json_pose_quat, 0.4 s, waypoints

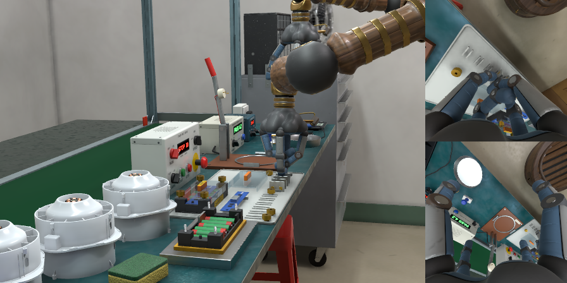R 621 -349 275, 0 0 -100, 0 100 0, 195, tips 0 -110 179, 109 0 179, 0 109 179, -109 0 179. L 599 63 36, 0 14 -99, -100 -4 0, 0, tips 0 -14 154, 11 0 180, 0 25 113, -10 0 180. Base. Camera 272 1627 426, 32 -93 -18, -95 -32 -3
{"right": {"position": [0.621, -0.349, 0.275], "rotation": [0.000, 0.000, -1.000, 0.000], "gripper": 0.195, "thumb": [0.000, -0.110, 0.179], "index": [0.109, 0.000, 0.179], "middle": [0.000, 0.109, 0.179], "ring": [-0.109, 0.000, 0.179]}, "left": {"position": [0.599, 0.063, 0.036], "rotation": [0.052, -0.718, 0.692, 0.051], "gripper": 0.000, "thumb": [0.000, -0.014, 0.154], "index": [0.011, 0.000, 0.180], "middle": [0.000, 0.025, 0.113], "ring": [-0.010, 0.000, 0.180]}, "base": [0.000, 0.000, 0.000]}

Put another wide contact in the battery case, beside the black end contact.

{"right": {"position": [0.621, -0.350, 0.275]}, "left": {"position": [0.599, 0.063, 0.035], "rotation": [0.051, -0.713, 0.698, 0.054], "thumb": [0.000, -0.016, 0.153], "index": [0.004, -0.001, 0.175], "middle": [0.000, 0.026, 0.112], "ring": [-0.007, 0.000, 0.177]}, "base": [0.000, 0.000, -0.001]}
